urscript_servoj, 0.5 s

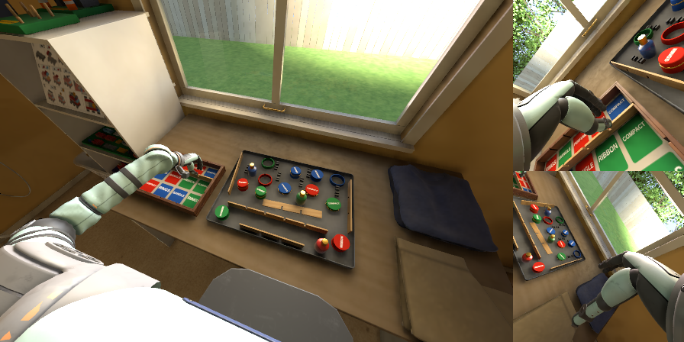R joints 116 133 -88 135 136 -81 29, 298 -363 442, -1 0 -100, 92 39 -1, 81, tips 13 -10 103, 18 89 104, 3 90 105. L joints 5 59 -9 102 63 -58 34, 457 418 111, 6 -3 -100, -100 3 -6, 14, tips 12 -26 105, 17 -53 106, 4 -53 105. Torso joints 300. Camera 102 26 664, 60 22 -77, 32 -95 -2
servoj([2.0243, 2.3128, -1.5276, 2.3564, 2.3735, -1.4206, 0.5019]) # right
rq_move(0) # right
set_thumb([0.013, -0.010, 0.103]) # right
set_index([0.018, 0.089, 0.104]) # right
set_middle([0.003, 0.090, 0.105]) # right
servoj([0.0799, 1.0276, -0.1497, 1.7840, 1.1000, -1.0187, 0.5979]) # left
rq_move(209) # left
set_thumb([0.012, -0.026, 0.105]) # left
set_index([0.017, -0.053, 0.106]) # left
set_middle([0.004, -0.053, 0.105]) # left
set_torso([0.300])

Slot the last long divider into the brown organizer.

servoj([2.0246, 2.3134, -1.5281, 2.3563, 2.3735, -1.4200, 0.5009]) # right
servoj([0.1500, 0.8253, -0.3071, 2.0601, 0.8384, -1.3897, 1.0323]) # left
set_thumb([0.013, -0.025, 0.105]) # left
set_middle([0.004, -0.052, 0.106]) # left
